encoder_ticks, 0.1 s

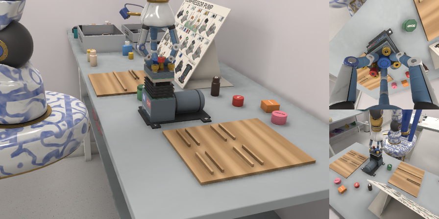R joints 16 5 22 118 -2 57 -18, 416 31 160, 1 0 -100, 91 42 0, 31, tips 0 -23 145, 19 12 146, -22 12 146. Torso joints 541. Base. Camera 167 -825 406, 28 87 -40, 96 -29 3
2229,2104,2298,3390,2022,2699,1845,31,0,-23,145,19,12,146,-22,12,146,541,0,0,2048

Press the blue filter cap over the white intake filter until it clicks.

2229,2103,2298,3388,2023,2702,1845,56,0,-36,146,31,18,146,-32,18,147,542,0,0,2048
